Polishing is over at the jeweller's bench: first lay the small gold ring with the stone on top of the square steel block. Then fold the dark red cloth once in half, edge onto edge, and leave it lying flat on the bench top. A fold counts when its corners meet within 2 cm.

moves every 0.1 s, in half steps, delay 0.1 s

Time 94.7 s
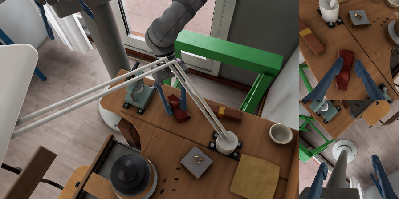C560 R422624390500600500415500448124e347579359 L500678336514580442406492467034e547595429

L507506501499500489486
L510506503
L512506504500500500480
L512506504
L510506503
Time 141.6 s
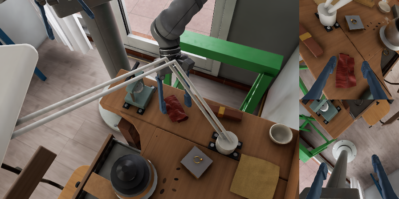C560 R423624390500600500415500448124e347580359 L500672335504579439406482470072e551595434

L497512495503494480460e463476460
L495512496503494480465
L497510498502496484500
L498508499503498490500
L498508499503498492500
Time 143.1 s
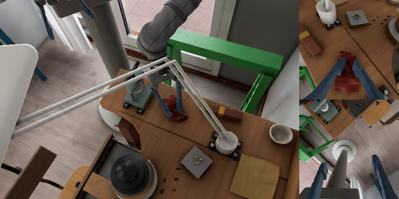C560 R423624390500600500415500448124e347579359 L499678334520580444406500466021e541593423

L500508500
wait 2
L502508501500500500494
L502508501500500500490
L503510502
L503510502502500501490
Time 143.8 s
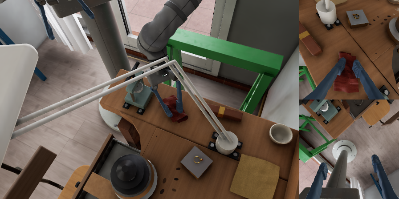C560 R422624390500600500415500448124e347579359 L499679334520581444406500466018e541592423

L505508504500500503496
L506508502502500501495
L508508503
L508508503500500500495
L508508503
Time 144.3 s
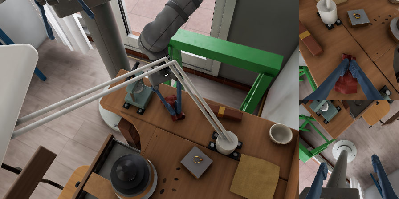C560 R422624390500600500415500448124e347579359 L500679334519581445406500466002e542593424

L508508503
hold
L505508504
L505508504
hold
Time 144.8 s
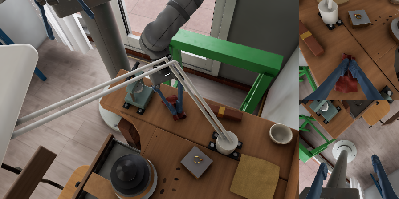C560 R422624390500600500415500448124e347579359 L501679335519581444406499467002e543593424

hold
hold
L502502501500500503500
L502494501499500504500
L503482502497500508500
L504470501494500511500
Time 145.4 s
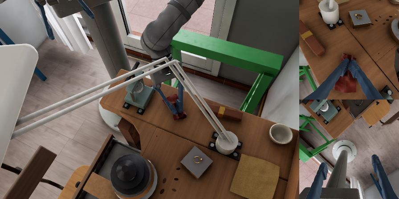C560 R423624390500600500415500448124e347579359 L501679335518581444406498466002e543593425

L510466503493500515500
L516468505493500518500
L524474509493500518500
L528482512495500516500
L533490513496502518500e537510553
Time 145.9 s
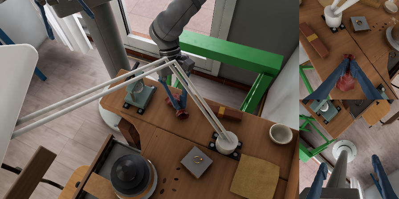C560 R423624390500600500415500448124e347580359 L504672336510580440407487467002e550594432

L534498515499502517500
L537504514498500516500
L534512515500500513500
L533518513498500509500
L528520512
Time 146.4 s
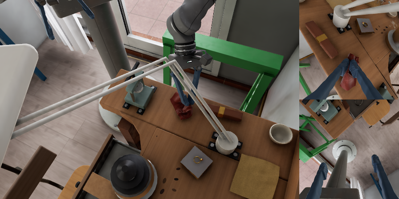C560 R423624390500600500415500448124e347580359 L511673339501580439409476467002e557597443

L524520511
L517518508499500502500
L511512506
hold
hold
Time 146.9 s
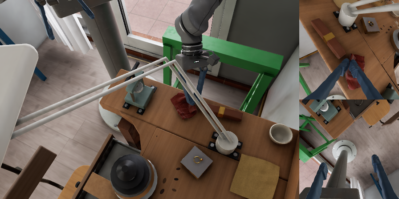C560 R423624390500600500415500448124e347580359 L515676341499579439409474468002e559600447

L500500500
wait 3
L498496499500502500500
L495494496
L489490494500506500500
L485490490500508500500
L482492491500510500500
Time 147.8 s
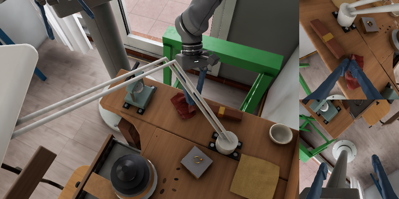C560 R423624390500600500415500448124e347579359 L514675340498579439408474469002e559600447

L480496489500512500500
L480502489501510498500
L482508491501510498500
L485512493
L490512497501504498500
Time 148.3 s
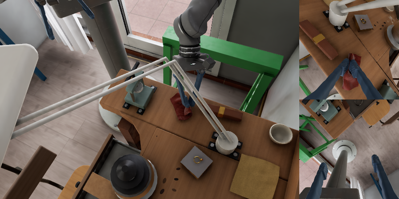C560 R423624390500600500415500448124e347579359 L510675338494579439406475476002e558599445

hold
hold
hold
L500500500
hold
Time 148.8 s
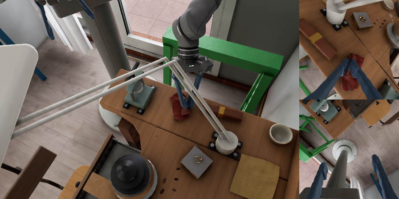C560 R423624390500600500415500448124e347579359 L509676338494580440406476477002e558600443

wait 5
L498500499500500497500
L498500499501500493500e492486488
L496502499503498487500
L496502499505496484500
L494502501505494481500
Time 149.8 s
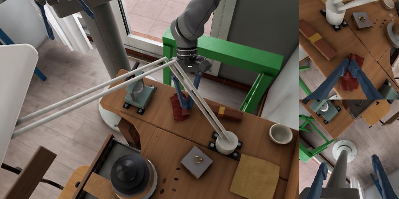C560 R423624390500600500415500448124e347579359 L509677338497580440405479477002e556598442

L496500499505494481500
L496502499505496481500
L496502499505496481500
L496502499505498481500
L496502499505498481500
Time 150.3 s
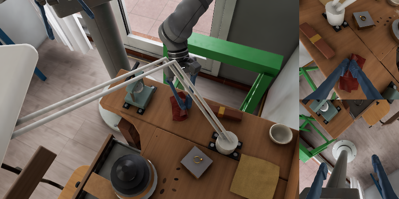C560 R423624390500600500415500448124e347579359 L508677338509582443404492473002e552594435

L497502500505498484500
L496500499504498488500
L497500500
hold
hold
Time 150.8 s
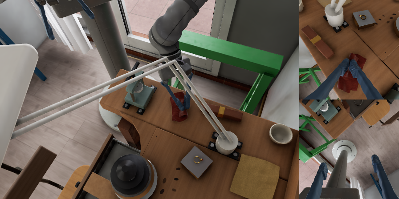C560 R423624390500600500415500448124e347579359 L507677337519582446404503472002e547591430

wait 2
L498502499
L498502499499500502500
L497504498
L497504498499500504500
L497506498498500506500
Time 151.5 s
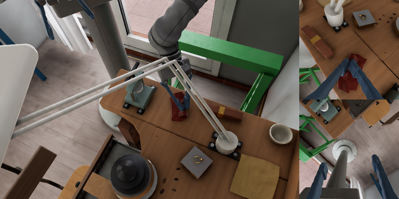C560 R423624390500600500415500448124e347579359 L507678337518582445404503472002e547592429

L498506496498500506500
L500508497498500506500
L500508497
L498508499499500504500
hold
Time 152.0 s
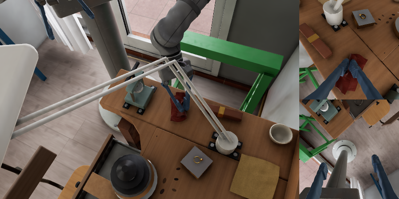C560 R423624390500600500415500448124e347579359 L506679337515582445404499472002e548594430

hold
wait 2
L500506500501500498500
L500508500501500498510
L498508499501500496506
L497506500500500497509
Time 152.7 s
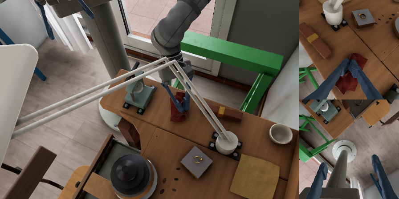C560 R422624390500600500415500448124e347579359 L506679337515582445404498472002e548594430

L496506499501500498500
L496506499500500500514
L496506499
L493508499501500498507
L493508499
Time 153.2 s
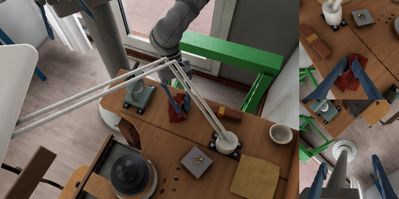C560 R423624390500600500415500448124e347579359 L506679336516581444404499471020e548594430

L491508498503500500505
L493508499
L493508499
L493508499
L493508499
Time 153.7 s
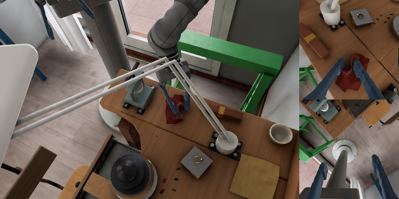C560 R423624390500600500415500448124e347579359 L504678336516582445404499471026e547594429

L494508498
hold
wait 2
L500502500500500500500
L500496500499502502506
L500488500499502504500e505490509
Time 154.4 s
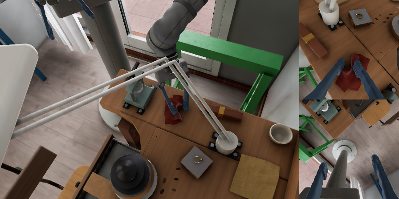C560 R423624390500600500415500448124e347579359 L503678336515582445404499472026e546594428

L497478500498504506517
L496470499496506512500
L493468499495508516540
L488468498494508521539
L484472498495508522500
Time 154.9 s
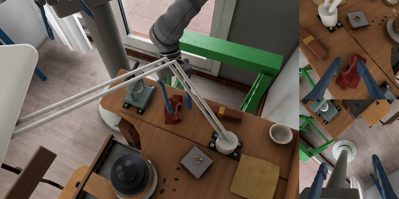C560 R423624390500600500415500448124e347580359 L503674336509582443404493475060e549593432

L482478496495508519500
L485484496498508516500
L488492498
hold
L497500500499500502500
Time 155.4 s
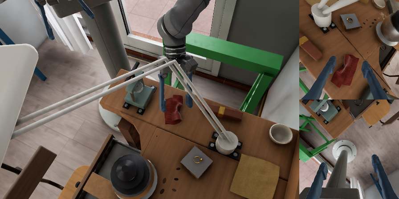C560 R423624390500600500415500448124e347580359 L500670335496580441404480480074e553595437

hold
hold
hold
L500502503502496497479
L499506507503492492460
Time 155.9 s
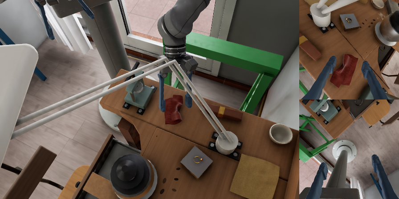C560 R423624390500600500415500448124e347579359 L500670335495580440404479480074e553595437

L496510512506486487500
L496514515508482481500
L496516515510482477500
L497516513510484477500
L497514508509490482500
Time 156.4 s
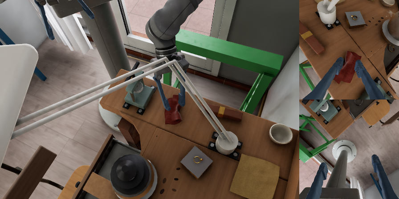C560 R423624390500600500415500448124e347579359 L499673338510583445405491470034e548592431

L496514505508494486500
L499512502
L500508500504500495500
L500510500502500497500
L500512500502500497500
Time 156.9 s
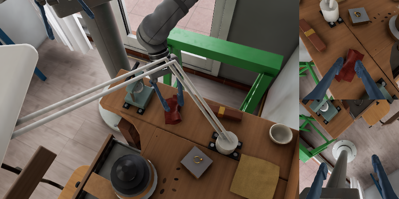C560 R423624390500600500415500448124e347579359 L499675338518584449406500466034e543589426

L497514500504500498500
L500514500504500498500
L500514500
L500514500504500498500
L500512500
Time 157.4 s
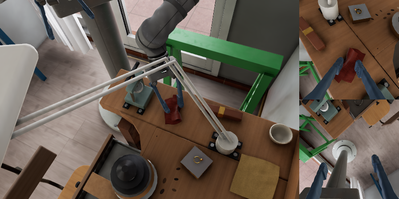C560 R423624390500600500415500448124e347579359 L498678338519585451406502466034e541590424

L498508499
hold
L500506500
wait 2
L503506500
L507506501498500499500
L513506500497500498500e502496504
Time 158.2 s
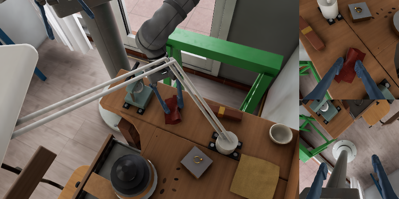C560 R422624390500600500415500448124e347579359 L498678338520585451406503467034e541591423

L518504499
L524504499495500496500
L524504499
L524504499495500496500
L524506499495500496500
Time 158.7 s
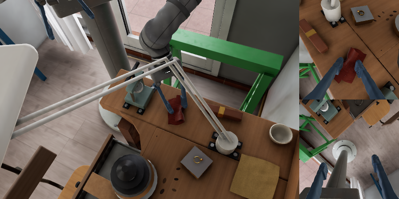C560 R423624390500600500415500448124e347579359 L502678338521583449406503467034e542590425

L524506499494500498500
L524506499494500498500
L524506499
L523504500495500496500
L520504501
